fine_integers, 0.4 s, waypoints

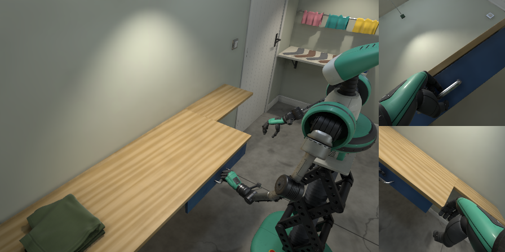R 347 -157 922, 12 12 -98, 98 12 14, 37, tips 15 21 124, 21 73 126, 4 73 125, -12 73 122, -27 75 109. L 451 202 772, 80 -20 -56, -54 15 -83, 9, tips 15 -30 124, 15 -63 125, 6 -44 75, -10 -41 66, -21 -39 59. Base. Camera -81 1282 1924, 49 -67 -56, -80 -60 1
34727,-15713,92204,20583,23417,2747,3742,1507,2050,12426,2088,7297,12573,386,7287,12489,-1221,7302,12207,-2744,7534,10950,45130,20154,77169,-14439,18662,-9796,864,1505,-3023,12390,1510,-6343,12548,613,-4431,7490,-955,-4065,6565,-2137,-3899,5947,0,0,0

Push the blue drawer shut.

34748,-15702,92197,20585,23418,2741,3733,1499,2061,12426,2093,7355,12542,386,7323,12565,-1297,7288,12187,-2809,7566,10926,44256,20385,77545,-14454,18675,-9793,1863,1512,-2421,12389,1405,-7283,12549,613,-4330,7316,-961,-4066,6529,-2071,-3888,5932,-10,10,0
